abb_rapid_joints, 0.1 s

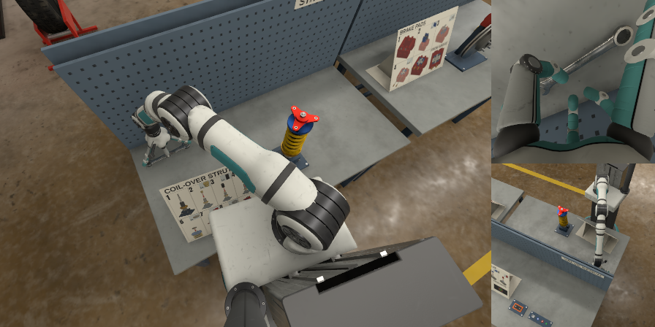R joints -32 76 60 -1 42 20, 632 359 58, 4 1 -100, 97 23 5, 34, tips 0 -25 133, 113 -37 129, 15 21 132, -15 20 133, -113 -37 129. Torso joints 757. Base. Head -19 64. Camera 2 169 982, 42 -15 -90, -32 -95 0
MoveAbsJ [-32.3,75.7,59.9,-1.1,41.7,19.8], vmax, fine, tool0;
g_MoveTo 34.0;
Set_thumb [0.0,-24.6,132.5];
Set_index [112.6,-36.6,129.5];
Set_middle [14.9,20.5,132.5];
Set_ring [-14.7,20.3,132.8];
Set_little [-112.8,-36.6,129.1];
Set_torso [757.2];
Set_base [0.0,0.0,0.0];
Set_head [-18.8,63.7];

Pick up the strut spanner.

MoveAbsJ [-32.4,76.1,59.6,-1.1,41.7,19.5], vmax, fine, tool0;
g_MoveTo 34.2;
Set_thumb [0.0,-24.7,132.5];
Set_index [111.8,-36.6,129.9];
Set_middle [15.0,20.6,132.4];
Set_ring [-14.7,20.4,132.7];
Set_little [-112.9,-36.5,129.0];
Set_base [0.0,-0.1,0.0];
